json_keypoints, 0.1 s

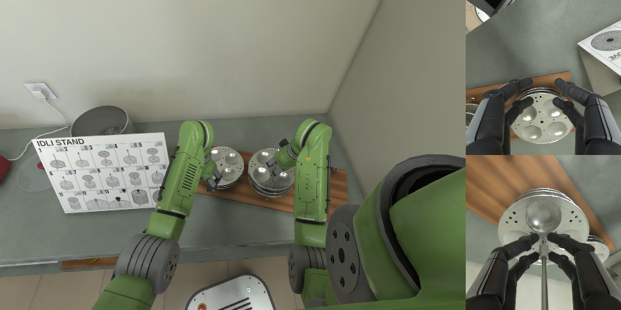R 442 -313 141, 29 7 -96, -24 97 0, 11, tips 18 -13 146, 18 14 147, -18 15 147, -18 -14 147. L 478 -47 114, -2 3 -100, 69 72 0, 33, tips 18 25 146, 18 -25 146, -18 -24 146, -18 24 147. Base. Camera 101 -25 811, 54 -18 -82, -32 -95 0
{"right": {"points": [407.7, -321.6, 255.9, 445.6, -327.9, 141.2, 438.2, -297.6, 141.3], "thumb": [18.4, -13.5, 146.5], "index": [18.4, 13.7, 146.8], "middle": [-18.4, 14.6, 146.6], "ring": [-18.4, -14.2, 147.1]}, "left": {"points": [480.1, -50.4, 234.3, 496.0, -28.0, 114.5, 459.3, -66.6, 114.3], "thumb": [18.4, 24.7, 146.4], "index": [18.4, -24.6, 146.2], "middle": [-18.4, -24.2, 146.4], "ring": [-18.4, 24.4, 146.7]}, "base": [0.0, 0.0, 0.000]}

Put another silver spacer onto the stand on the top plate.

{"right": {"points": [406.8, -320.6, 242.9, 445.1, -327.4, 128.3, 437.7, -296.8, 128.4], "thumb": [18.4, -13.6, 146.5], "index": [18.4, 13.5, 146.6], "middle": [-18.4, 7.6, 144.6], "ring": [-18.4, -7.6, 145.5]}, "left": {"points": [480.0, -50.3, 234.4, 495.9, -27.9, 114.6, 459.1, -66.5, 114.4], "thumb": [18.4, 24.8, 146.4], "index": [18.4, -24.7, 146.1], "middle": [-18.4, -24.0, 146.5], "ring": [-18.4, 24.3, 146.7]}, "base": [0.0, 0.1, 0.000]}
